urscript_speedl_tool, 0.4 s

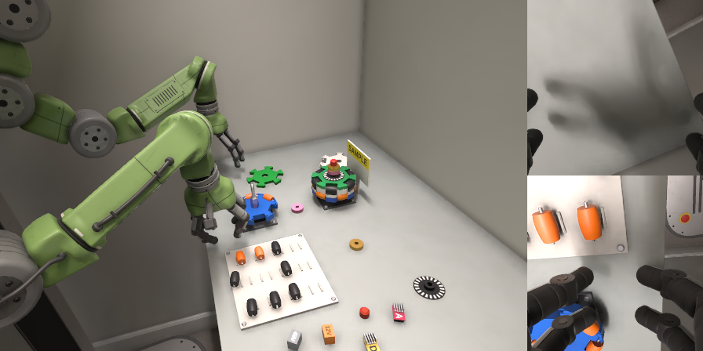R -129 454 557, 6 96 26, -99 10 -13, 33, tips 18 -24 147, 18 25 147, -18 24 146, -18 -24 147. L -186 466 898, 0 100 -1, -96 0 27, 123, tips 18 70 147, 18 -69 147, -18 -69 147, -18 69 147. Base. Camera 513, -5 51 86, 99 10 0

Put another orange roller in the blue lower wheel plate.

speedl(in_tool([0.066, -0.045, 0.015, -0.25, -0.01, -0.21]), a=5) # right
rq_move(189) # right
set_thumb([0.000, 0.000, 0.000]) # right
set_index([0.000, 0.000, 0.000]) # right
set_middle([0.000, 0.000, 0.000]) # right
set_ring([0.000, 0.000, 0.000]) # right
speedl(in_tool([-0.002, 0.000, 0.001, 0.00, 0.00, 0.00]), a=5) # left
rq_move(8) # left
set_thumb([0.000, 0.000, 0.000]) # left
set_index([0.000, 0.000, 0.000]) # left
set_middle([0.000, 0.000, 0.000]) # left
set_ring([0.000, 0.000, 0.000]) # left
set_base([0.000, 0.000, 0.000])
